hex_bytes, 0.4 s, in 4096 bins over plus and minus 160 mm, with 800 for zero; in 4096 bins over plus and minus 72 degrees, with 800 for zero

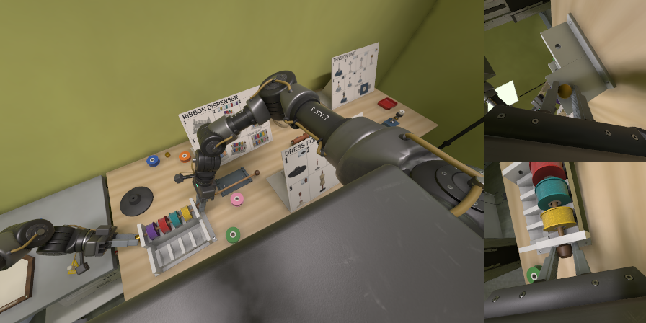R -163 644 234, -23 88 -40, -48 26 84, 26. L -373 650 111, 93 36 8, -33 74 58, 25. Base. Camera 738, 0 83 56, 100 0 0

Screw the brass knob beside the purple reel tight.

800800800800800800E408157FC80879F7FF895E3E800800800
